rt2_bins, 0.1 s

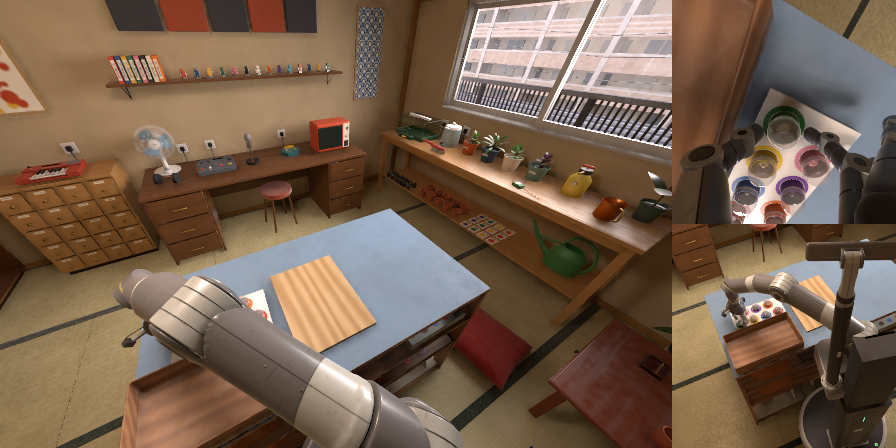R 533 531 63, 1 1 -100, 82 57 2, 54, tips 0 -40 176, 30 124 158, 0 37 178, -30 123 158. Base. Camera 24 135 854, 77 -20 -61, -25 -97 0

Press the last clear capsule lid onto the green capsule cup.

0 128 128 128 128 128 128 164 128 128 128 128 128 128 128 128 128 128 128 128 128 128 128
